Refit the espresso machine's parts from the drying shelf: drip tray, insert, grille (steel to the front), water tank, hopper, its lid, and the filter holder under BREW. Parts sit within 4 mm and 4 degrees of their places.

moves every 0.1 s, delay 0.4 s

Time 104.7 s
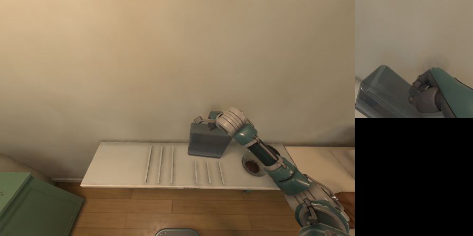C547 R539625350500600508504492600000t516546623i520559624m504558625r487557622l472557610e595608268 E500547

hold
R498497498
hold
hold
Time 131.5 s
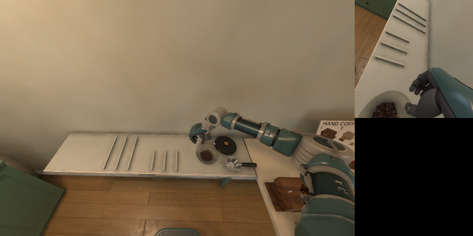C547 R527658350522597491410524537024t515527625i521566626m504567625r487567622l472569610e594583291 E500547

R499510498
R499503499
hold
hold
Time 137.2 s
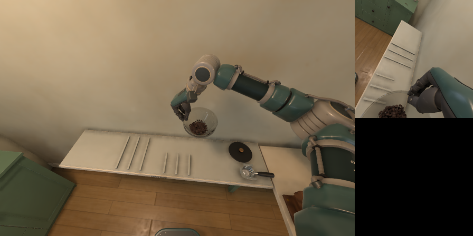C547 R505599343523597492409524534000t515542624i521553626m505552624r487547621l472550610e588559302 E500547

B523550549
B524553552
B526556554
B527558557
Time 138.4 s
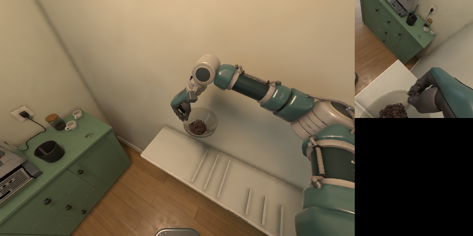C547 R505599343523597492409524534000t515542624i521553626m505552624r487547621l472550610e588559301 E500547

B531570568
B531570568
B531569567
Rm500493496 B531568566
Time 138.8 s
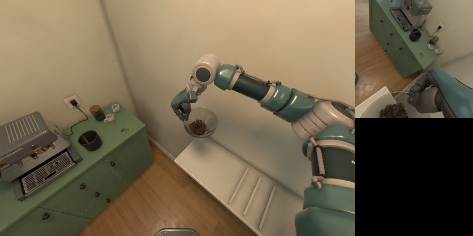C547 R506599343523597492409524534000t515542624i521553626m505552624r487547621l472550610e588559301 E500547

B530566565
B530565564
B529564562
B529562560
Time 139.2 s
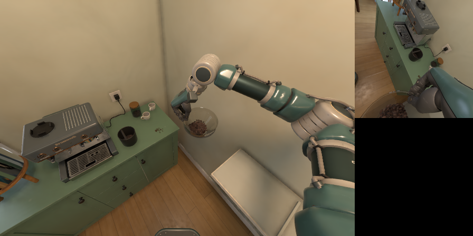C547 R506599342523597492409524534000t515542624i521553626m505552624r487547621l472550610e588559301 E500547

B527560558
B526557556
B525555553
B524552551
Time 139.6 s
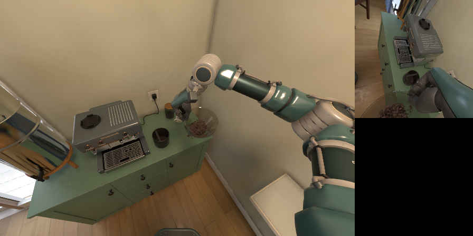C547 R506599342523597492409524534000t515542624i521553626m504552624r487547621l472550610e589559301 E500547

B523548548
B522545544
B520541540
B518538537
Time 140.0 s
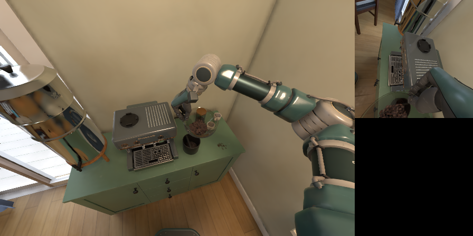C547 R506599342523597492409524534000t515542624i521553626m504552624r487547621l472550610e589559301 E500547

Rt506540475i497471484m501493497 B517534534
B515530530
B513526526
B511522522
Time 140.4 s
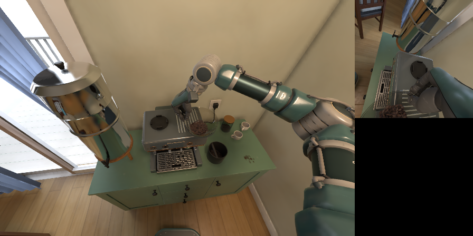C547 R506599343523597492409524534000t515542624i521553626m504552624r487547621l472550610e589559301 E500547

B509517517
B507513513
B505509508
B502504504
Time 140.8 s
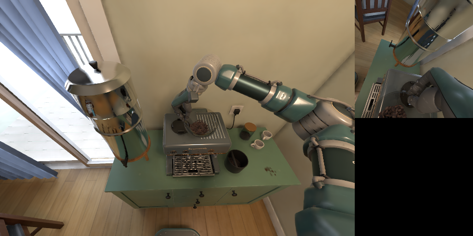C547 R506599343523597492409524534000t515542624i522553626m505553625r487548621l472550610e589559301 E500547

hold
hold
hold
hold
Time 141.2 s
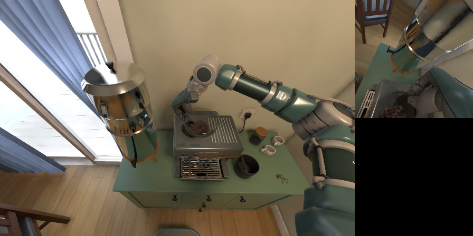C547 R506599343523597492409524534000t515542624i522553626m505553625r487548621l472550610e589559301 E500547

hold
hold
hold
hold
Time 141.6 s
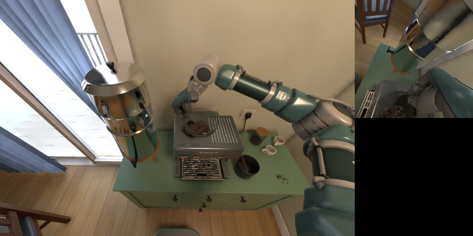C547 R506599343522597492409524534000t515542624i522553626m505553625r487548621l472550610e588559302 E500547

R495508510498500498500
R492517522495501495500
R489522528493501494500
R489521528494501495500
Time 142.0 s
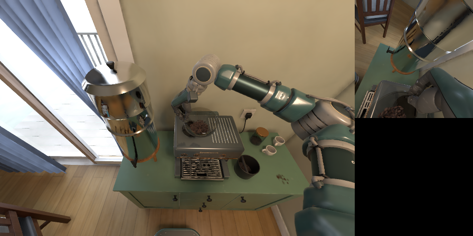C547 R506599343523597492409524534000t515542624i522553626m505553625r487548621l472550610e589559302 E500547

R490521527495501495500
R492519524495501495500
R495512514
hold
